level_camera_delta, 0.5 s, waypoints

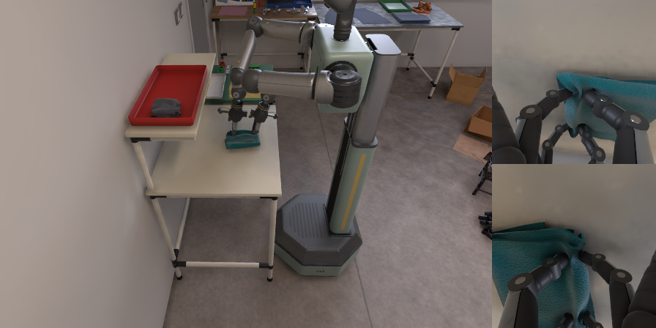R -90 1016 1388, -16 99 -6, -5 5 100, 12, tips 0 -16 145, 23 103 129, 0 13 147, -23 103 129. L 20 1016 1398, -31 95 5, 1 6 -100, 13, tips 0 21 142, 23 -103 129, 0 -9 148, -23 -102 130. Base. Camera 1039, -2 67 74, 100 2 0

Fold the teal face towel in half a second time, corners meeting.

R500505499502500500488t500515495i500497503m500475489r500496503 L500507495502500499487t500496501i500502502m500520492r500501501 B500500500
